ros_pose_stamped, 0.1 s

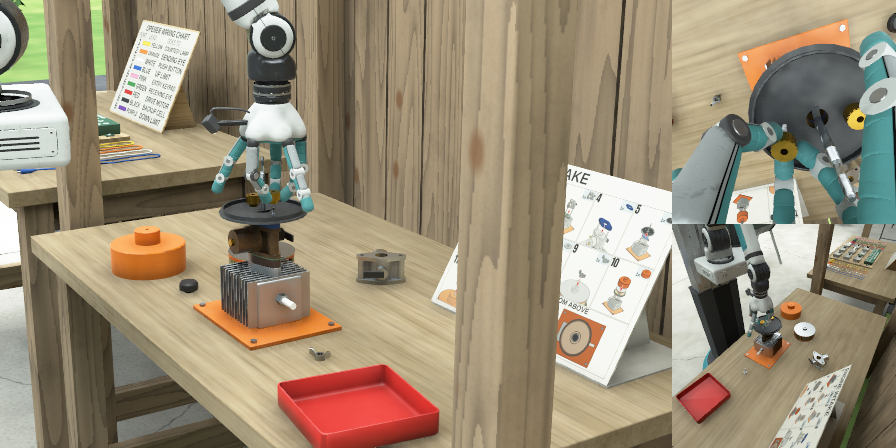R 481 -77 970, 0 0 -100, 85 53 0, 16, tips 0 -16 146, 94 -31 143, 10 13 146, -9 12 147, -98 -32 142. Base. Camera 31 -1671 1395, 32 91 -28, 94 -33 0
pose: {position: {x: 0.4810, y: -0.0773, z: 0.9697}, orientation: {x: -0.483, y: -0.876, z: -0.001, w: 0.001}}
gripper: {position: 0.0159}
thumb: {thumb_x: 0.0000, thumb_y: -0.0159, thumb_z: 0.1461}
index: {index_x: 0.0937, index_y: -0.0307, index_z: 0.1434}
middle: {middle_x: 0.0100, middle_y: 0.0134, middle_z: 0.1463}
ring: {ring_x: -0.0090, ring_y: 0.0124, ring_z: 0.1468}
little: {little_x: -0.0977, little_y: -0.0317, little_z: 0.1415}
base: {forward: 0.0000, left: 0.0000, turn_left: 0.000}

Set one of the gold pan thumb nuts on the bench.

pose: {position: {x: 0.4811, y: -0.0765, z: 0.9718}, orientation: {x: -0.483, y: -0.876, z: -0.001, w: 0.001}}
gripper: {position: 0.0014}
thumb: {thumb_x: 0.0000, thumb_y: -0.0049, thumb_z: 0.1402}
index: {index_x: 0.0917, index_y: -0.0297, index_z: 0.1444}
middle: {middle_x: 0.0047, middle_y: 0.0063, middle_z: 0.1421}
ring: {ring_x: -0.0023, ring_y: 0.0043, ring_z: 0.1410}
little: {little_x: -0.0995, little_y: -0.0327, little_z: 0.1400}
base: {forward: -0.0001, left: 0.0000, turn_left: 0.000}
